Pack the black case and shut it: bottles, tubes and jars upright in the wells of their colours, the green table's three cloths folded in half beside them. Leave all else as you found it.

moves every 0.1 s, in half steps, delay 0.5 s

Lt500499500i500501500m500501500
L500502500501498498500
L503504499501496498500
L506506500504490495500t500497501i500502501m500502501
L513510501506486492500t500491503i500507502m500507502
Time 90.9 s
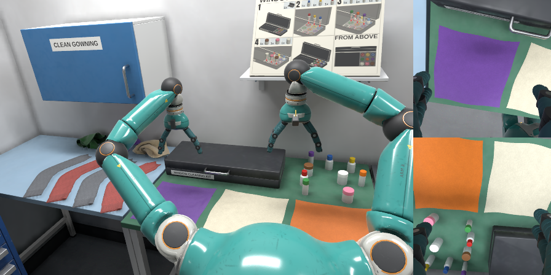C524 R559610461501600500402501521126t500425646i512574647m488574647e616581423 L465622497500600500598500479126t500575645i512426647m488426647e421599448

L515512500507482488500t500495500i500505500m500505500
L515514500507482488500
L513514501507482488500t500500498i500502499m500502499
L513514501507482488500t500498499i500503499m500503499
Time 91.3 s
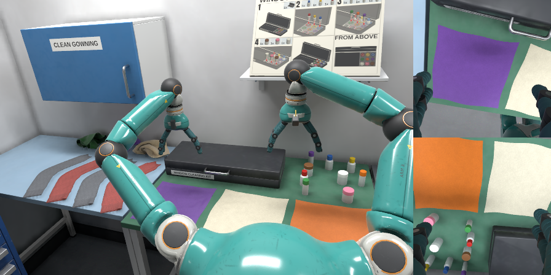C524 R559610461501600500402501521126t500425646i512574647m488574647e616581423 L465623497502600501599499483126t500574646i512427647m488427647e420599447

L515514500507482488500t500497500i500504500m500504500e483518493
L515514500507480488500t500496500i500504500m500504500
L514514502507480488500t500497500i500504500m500504500
L513512499507482488500t500497500i500504500m500504500
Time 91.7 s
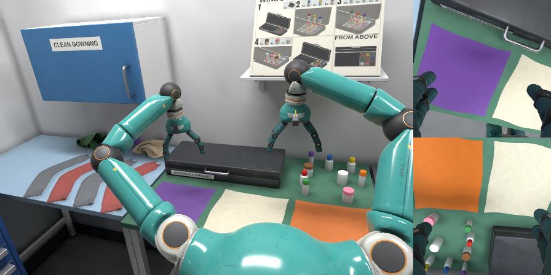C524 R559610461501600500402501521126t500425646i512574647m488574647e616581423 L468625498509599507600492495118t500568646i512433647m488433647e418601446

L513514499507482490500t500497500i500504500m500504500
L515514500508482491500t500497500i500504500m500504500
L515514500509482489500t500497500i500504500m500504500
L515512500507482488500t500496500i500504500m500504500
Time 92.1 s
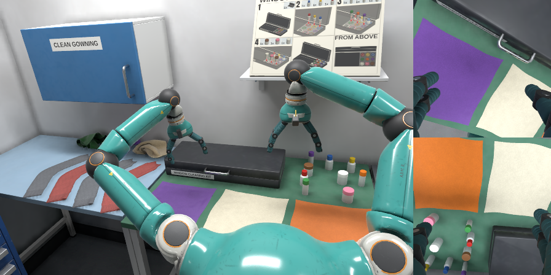C524 R559610461501600500402501521126t500425646i512574647m488574647e616581423 L472629498516598514598483509110t500564646i512437647m488437647e414604444

L515514500507482488500i500504500m500504500
L515514500507482488500t500496500i500504500m500504500
L513514501507482488500i500504500m500504500
L513514499507482490500t500496500i500505500m500505500
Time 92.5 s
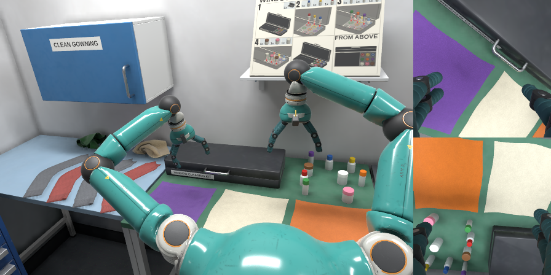C524 R559610461501600500402501521126t500425646i512574647m488574647e616581423 L475632498521595523594474521101t500561646i512442647m488442647e411606441

L513514499507482490500t500492500i500505500m500505500
L515514500507482488500t500496500i500505500m500505500
L515514500507482488500t500492500i500505500m500505500
L515514500507482488500t500498500i500505500m500505500
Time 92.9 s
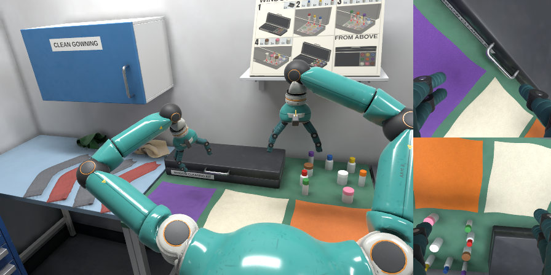C524 R559610461501600500402501521126t500425646i512574647m488574647e616581423 L479635499525591532588464532092t500556646i512447647m488447647e408608438

L515514500507482490500t500493500i500505500m500505500
L515516500507482490500t500498500i500505500m500505500
L515516500507482488500t500493500i500505500m500505500
L515514500507482488500t500498500i500505500m500505500
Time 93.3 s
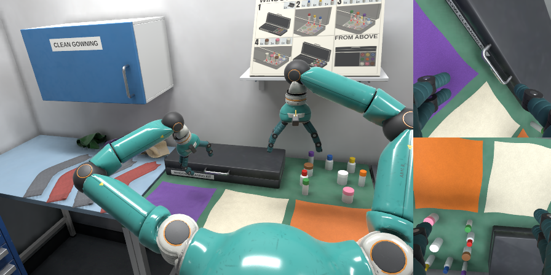C524 R559610461501600500402501521126t500425646i512574647m488574647e616581423 L482638499528587541579455542081t500550646i512452647m488452647e406610436

L515514500507480490500t500496500i500505500m500505500
L515514500507482490500t500495500i500505500m500505500
L515516500507482488500i500505500m500505500
L515516500507482488500t500495500i500505500m500505500
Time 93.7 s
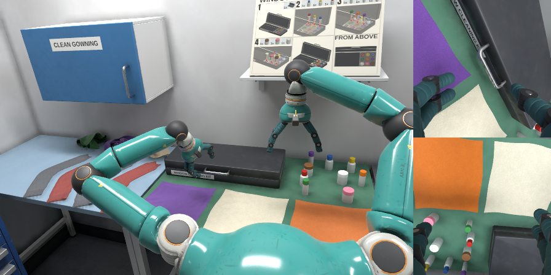C524 R559610461501600500402501521126t500425646i512574647m488574647e616581423 L485641499528582550568446550070t500545646i512458647m488458647e405611435

L513516499507482488500t500495500i500505500m500505500
L513516501507484488500t500495500i500505500m500505500
L513516501507484488500t500495500i500505500m500505500
L510518502508484486500i500501500m500501500
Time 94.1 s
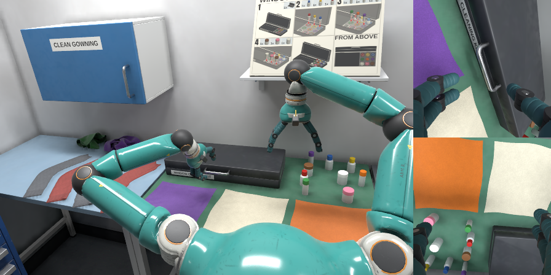C524 R559610461501600500402501521126t500425646i512574647m488574647e616581423 L489644500527576558555438555059t500539646i512464647m488464647e405612436

L506520502506486485500t500492498i500506499m500506499
L503520503507488483500t500495500i500505500m500505500
L503520503506490485500t500495500i500505500m500505500
L500518504505492487500t500496499i500503499m500503499
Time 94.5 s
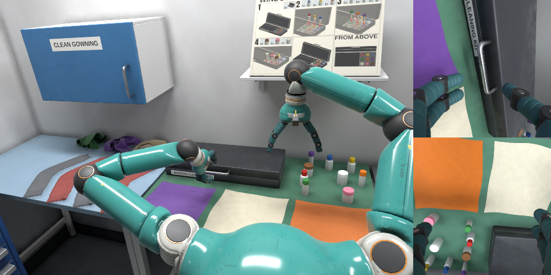C524 R559610461501600500402501521126t500425646i512574647m488574647e616581423 L492648500526569567540429558046t500533646i512470647m488470647e406612438

L501512503504494491500t500489497i500508498m500508498
L500508500502496494500t500497500i500502500m500502500
Lt500494499i500505499m500505499
Lt500504502i500498501m500498501
